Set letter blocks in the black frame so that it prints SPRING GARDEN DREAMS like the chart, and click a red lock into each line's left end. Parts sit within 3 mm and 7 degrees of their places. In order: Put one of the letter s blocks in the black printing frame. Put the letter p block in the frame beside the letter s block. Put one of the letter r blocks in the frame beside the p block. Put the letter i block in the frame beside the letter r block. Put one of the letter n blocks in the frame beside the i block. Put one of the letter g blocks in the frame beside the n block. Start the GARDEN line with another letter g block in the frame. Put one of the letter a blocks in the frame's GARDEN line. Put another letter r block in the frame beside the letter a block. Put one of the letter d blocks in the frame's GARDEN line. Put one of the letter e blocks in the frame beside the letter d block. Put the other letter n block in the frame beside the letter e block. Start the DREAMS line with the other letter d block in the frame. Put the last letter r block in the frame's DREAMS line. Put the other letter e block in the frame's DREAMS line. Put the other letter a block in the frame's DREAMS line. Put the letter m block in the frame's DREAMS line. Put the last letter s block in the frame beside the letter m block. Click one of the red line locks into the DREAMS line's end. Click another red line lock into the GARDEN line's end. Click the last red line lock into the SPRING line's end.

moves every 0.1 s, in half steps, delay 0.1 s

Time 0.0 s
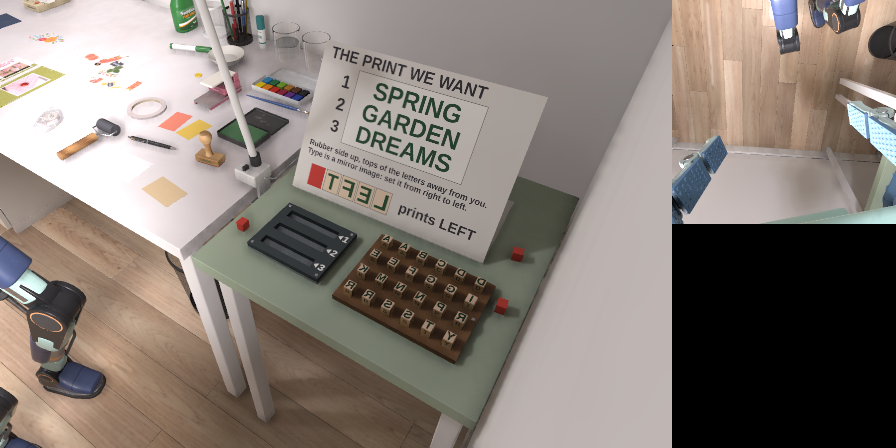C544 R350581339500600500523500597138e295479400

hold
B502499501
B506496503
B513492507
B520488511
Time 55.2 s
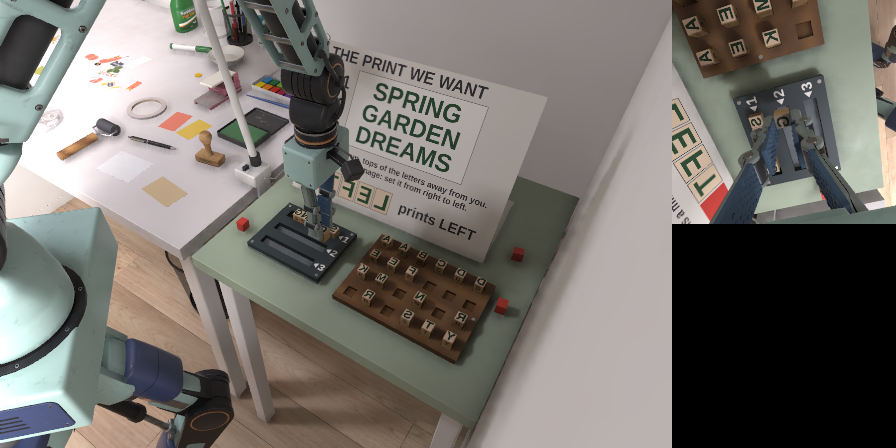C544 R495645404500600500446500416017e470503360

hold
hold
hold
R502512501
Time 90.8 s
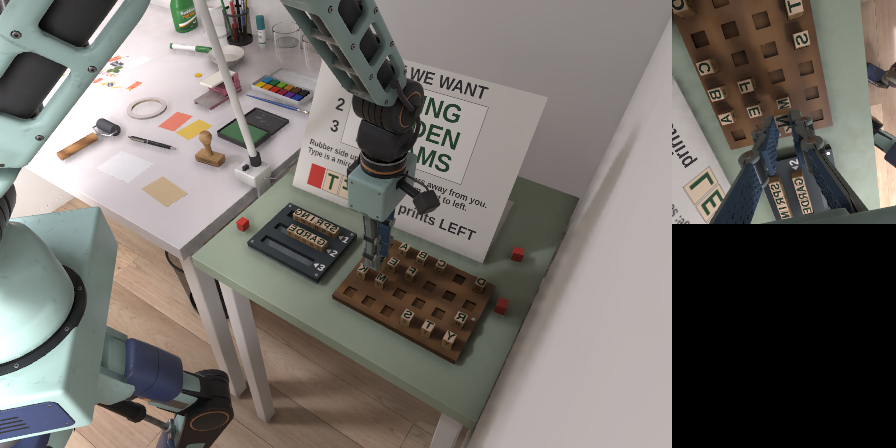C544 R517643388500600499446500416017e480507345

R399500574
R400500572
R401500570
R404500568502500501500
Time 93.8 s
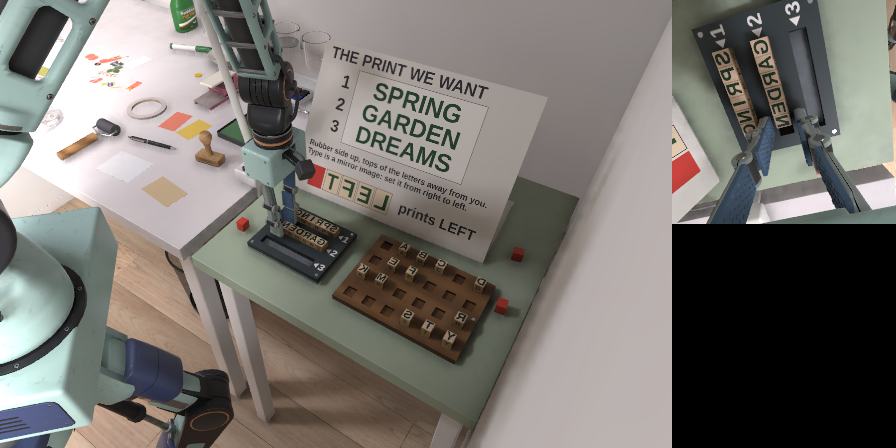C544 R478653415500600500445500416028e465507373

R500474500
R506468497
R517472493
R539482486498500499500
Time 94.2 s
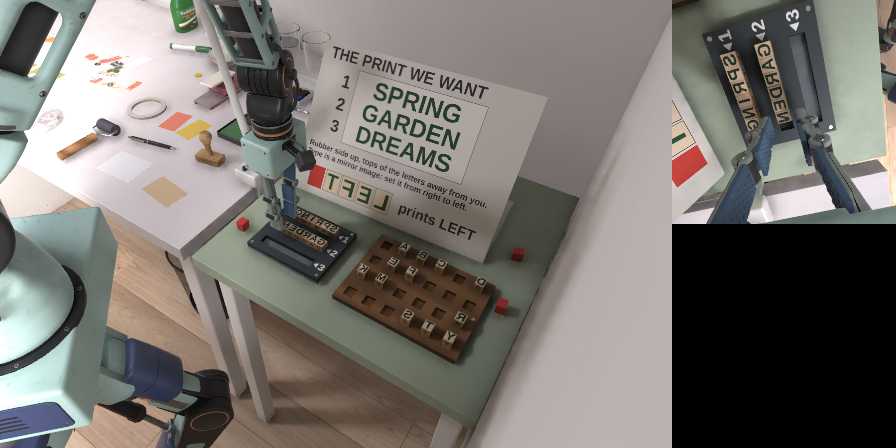C544 R479648415500600500446500416028e464504371

R562494476499500497500
R588500464497500496500
R608500457
R620500451497500496500
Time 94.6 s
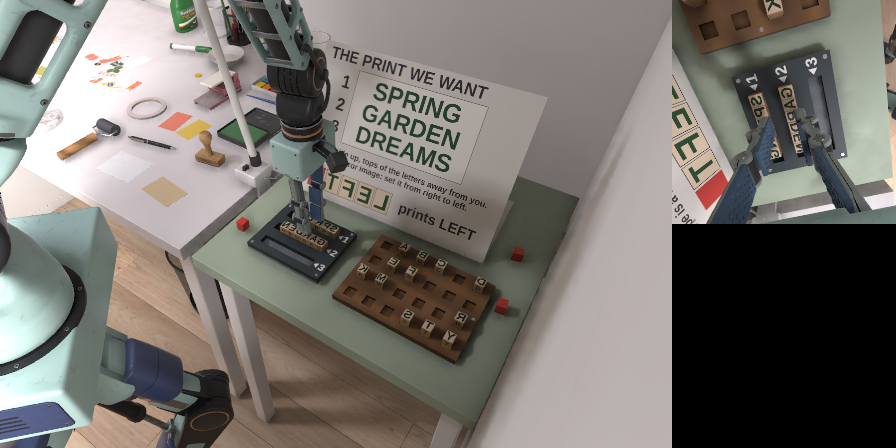C544 R494646409502600499446500416028e468505365

R620502451497500496500
R619500453497500496500
R619500453498500495500
R620500451498500495500
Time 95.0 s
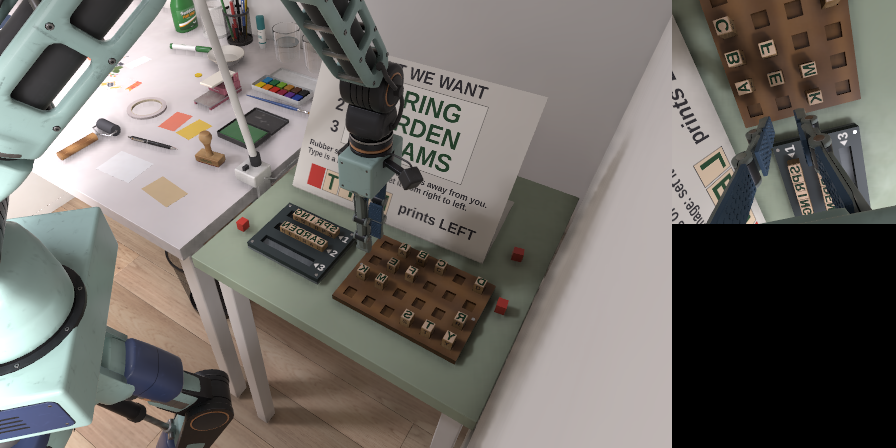C544 R521646399503600497446499416028e479510357

R620500451498500495500
R621500452498500495500
R619500453497500494500
R596502462
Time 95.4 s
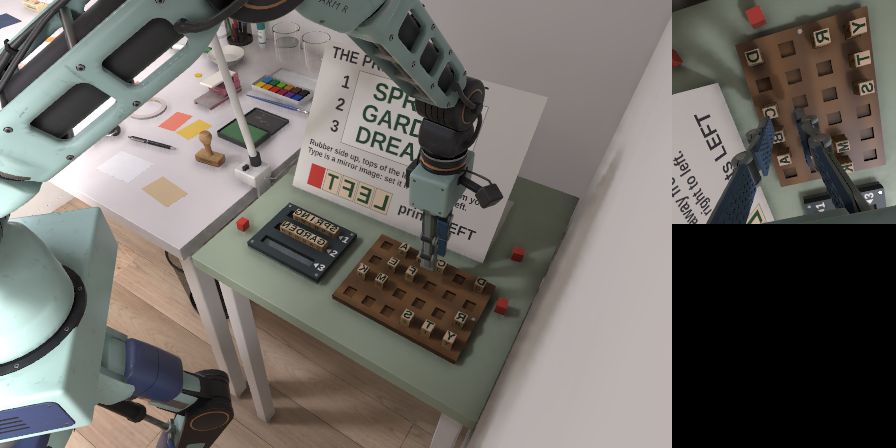C544 R547646388506600496445500416028e489519350

R575502471497500496500
R548504482
R525504490
R511502497
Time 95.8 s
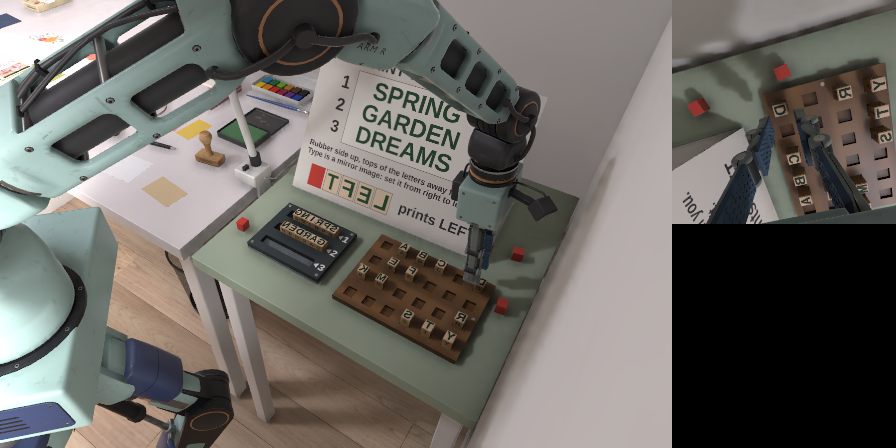C544 R561647383507600494445499416028e495528347

R503500499499500497500
R500500500
hold
R500504500
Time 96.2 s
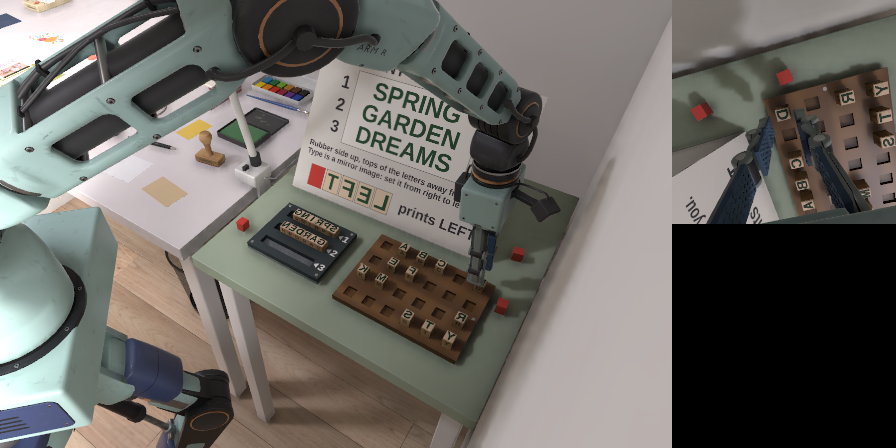C544 R562647383509599494445500416028e495529347

R500516500
R500526500
R500528500
R500522500
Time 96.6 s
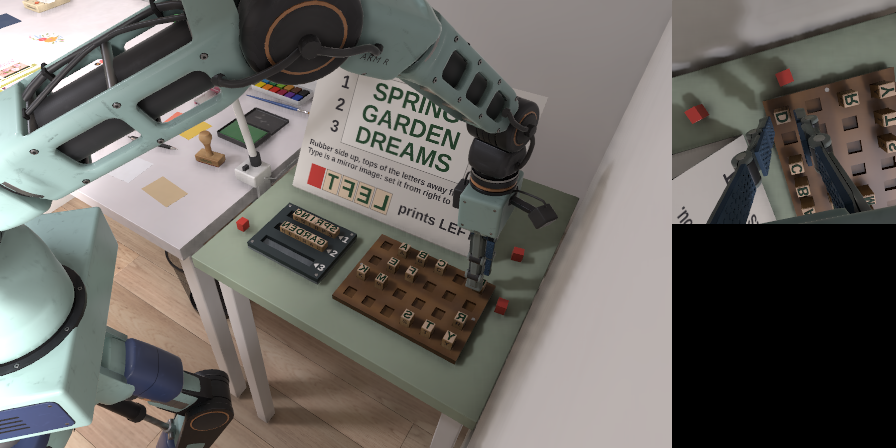C544 R562651383508599494445500416028e496530348

R500512500
R502504501
hold
R500502500500500500472
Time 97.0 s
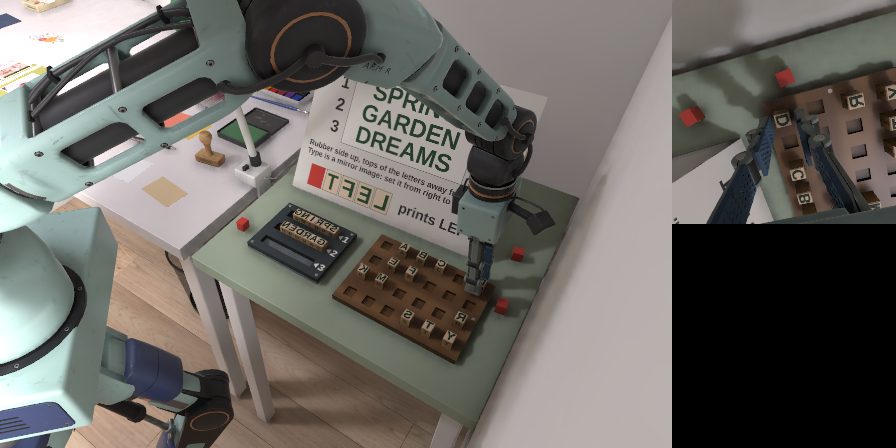C544 R563653383509599494445500416028e497532348

hold
R500500500
hold
hold
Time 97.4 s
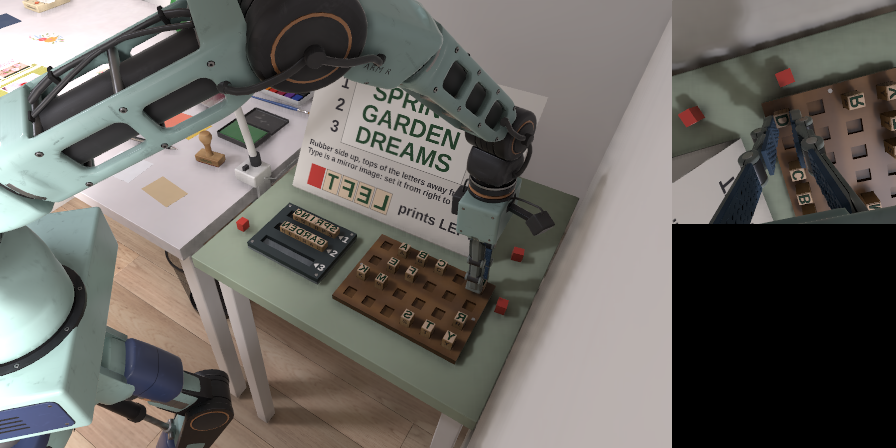C544 R563654383509599494445500416017e497532348

hold
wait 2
R500484500
R497468501
R490460502
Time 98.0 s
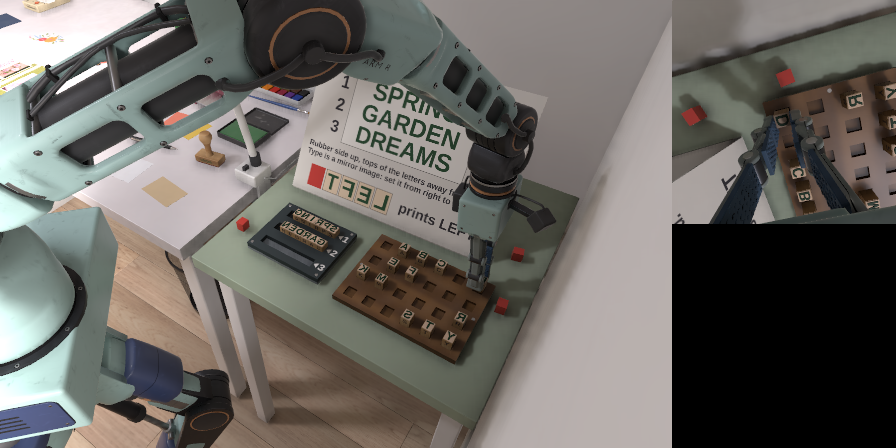C544 R563651383509599494445500416017e497532348

R482460504
R462470508
R437484513
R410494517
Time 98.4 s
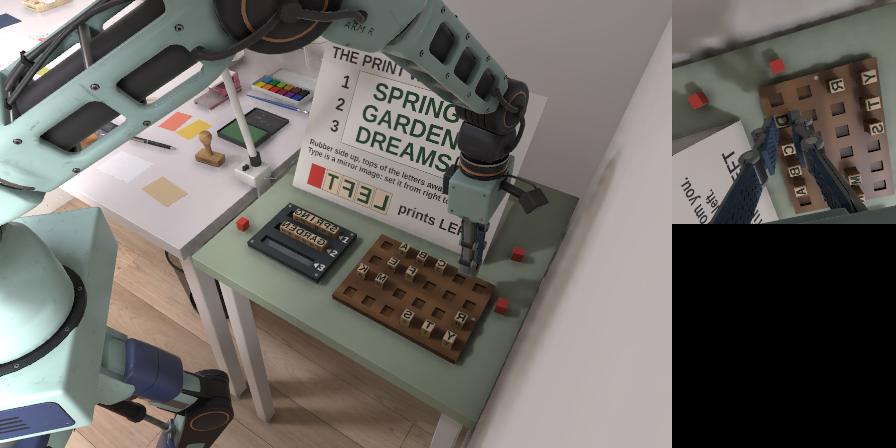C544 R556644384509599494445500416017e493524347

R387498523
R375500523
R377500524
R377500524e443454531
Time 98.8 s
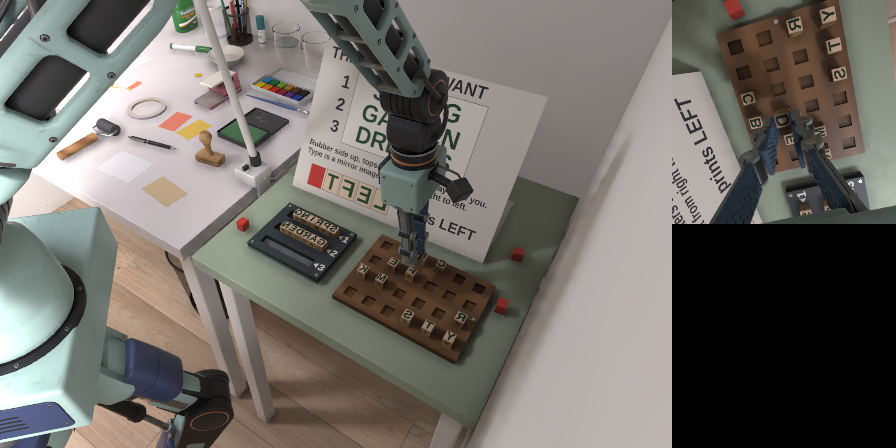C544 R532644388510599494446500416017e483511351

R372500526501500503500
R377500524
R382500524
R397502521
